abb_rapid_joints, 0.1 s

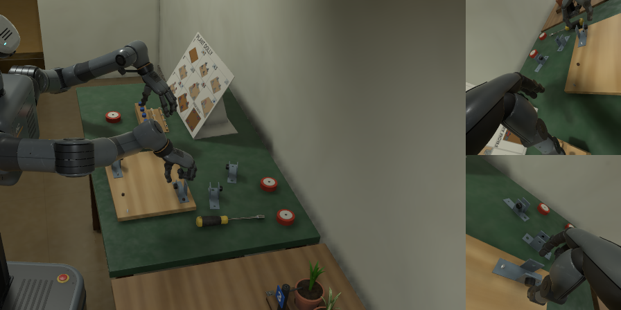R joints 101 47 -103 108 58 -57 91, 607 11 892, 0 -1 -100, 99 12 0, 37, tips 17 9 123, 27 83 125, 6 44 75, -13 40 66. L joints 1 61 19 124 76 -85 -5, 493 371 941, 1 1 -100, -87 50 0, 96, tips 17 13 122, 29 -106 123, 6 -107 125, -18 -107 121. Torso joints 556. Base. Camera 644 -1416 2022, 7 81 -58, 100 -2 9
T_ROB_R: MoveAbsJ [100.8,46.5,-102.9,108.2,58.4,-56.8,91.1], vmax, fine, tool0;
T_ROB_R: g_MoveTo 37.4;
T_ROB_R: Set_thumb [17.1,9.4,123.4];
T_ROB_R: Set_index [26.8,83.0,125.1];
T_ROB_R: Set_middle [5.6,43.7,74.7];
T_ROB_R: Set_ring [-13.1,40.1,66.3];
T_ROB_L: MoveAbsJ [1.2,60.7,18.9,124.0,76.3,-84.6,-4.6], vmax, fine, tool0;
T_ROB_L: g_MoveTo 96.0;
T_ROB_L: Set_thumb [17.0,12.7,121.9];
T_ROB_L: Set_index [29.1,-106.0,123.5];
T_ROB_L: Set_middle [5.6,-106.9,124.6];
T_ROB_L: Set_ring [-18.0,-107.0,121.0];
Set_torso [556.2];
Set_base [0.0,0.0,0.0];

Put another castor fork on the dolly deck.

T_ROB_R: MoveAbsJ [102.2,47.3,-101.5,108.6,61.1,-58.0,89.3], vmax, fine, tool0;
T_ROB_R: g_MoveTo 37.7;
T_ROB_R: Set_thumb [17.0,9.6,123.4];
T_ROB_R: Set_index [26.5,82.8,125.0];
T_ROB_R: Set_middle [5.6,43.7,74.8];
T_ROB_R: Set_ring [-13.3,40.5,66.0];
T_ROB_L: MoveAbsJ [1.3,60.7,18.9,123.9,76.3,-84.6,-4.6], vmax, fine, tool0;
